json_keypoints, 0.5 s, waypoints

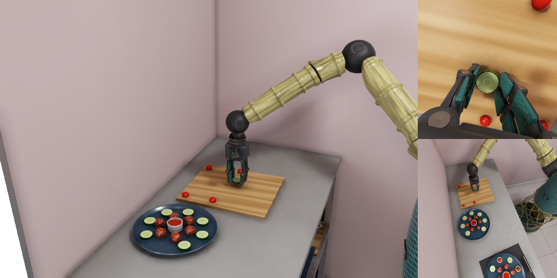R 769 -351 850, -1 0 -100, 99 -10 -1, 38. Base. Camera 383 1049 1659, 31 -86 -41, -94 -33 -1
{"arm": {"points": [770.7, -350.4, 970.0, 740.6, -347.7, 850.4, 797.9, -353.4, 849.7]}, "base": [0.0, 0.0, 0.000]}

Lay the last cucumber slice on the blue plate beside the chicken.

{"arm": {"points": [814.8, -199.7, 1007.6, 785.7, -197.4, 887.9, 841.2, -203.0, 887.3]}}
